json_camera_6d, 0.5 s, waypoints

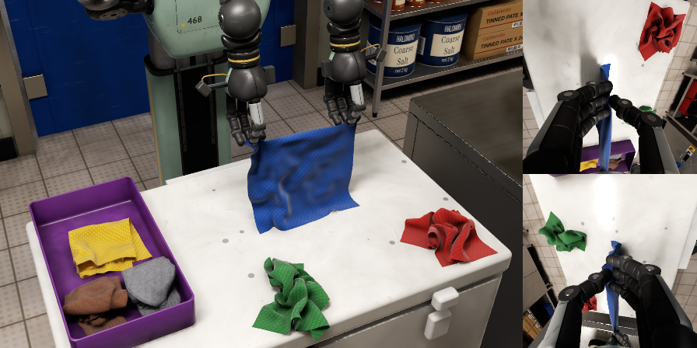R -18 -73 1270, 9 89 45, -41 -38 83, 0, tips 0 -6 143, 23 4 144, 0 11 147, -23 4 145. L 181 -117 1350, 10 89 44, 41 36 -84, 0, tips 0 7 143, 23 -5 144, 0 -11 146, -23 -5 144. Base. Camera 1780, 0 -80 -60
{"right": {"position": [-0.018, -0.073, 1.270], "rotation": [-0.906, 0.258, -0.336, -0.414, -0.379, 0.827], "gripper": 0.000, "thumb": [0.000, -0.006, 0.143], "index": [0.023, 0.004, 0.144], "middle": [0.000, 0.011, 0.147], "ring": [-0.023, 0.004, 0.145]}, "left": {"position": [0.181, -0.117, 1.350], "rotation": [0.905, -0.267, 0.330, 0.412, 0.364, -0.835], "gripper": 0.000, "thumb": [0.000, 0.007, 0.143], "index": [0.023, -0.005, 0.144], "middle": [0.000, -0.011, 0.146], "ring": [-0.023, -0.005, 0.144]}, "base": [0.000, 0.000, 0.000]}

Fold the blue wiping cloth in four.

{"right": {"position": [-0.036, -0.073, 1.315], "rotation": [-0.906, 0.258, -0.335, -0.414, -0.380, 0.827], "gripper": 0.000, "thumb": [0.000, 0.000, 0.141], "index": [0.023, 0.005, 0.144], "middle": [0.000, 0.003, 0.144], "ring": [-0.023, 0.004, 0.145]}, "left": {"position": [0.164, -0.116, 1.395], "rotation": [0.906, -0.266, 0.329, 0.411, 0.366, -0.835], "gripper": 0.000, "thumb": [0.000, 0.002, 0.140], "index": [0.023, -0.006, 0.144], "middle": [0.000, -0.005, 0.144], "ring": [-0.023, -0.005, 0.144]}, "base": [0.000, 0.000, 0.000]}
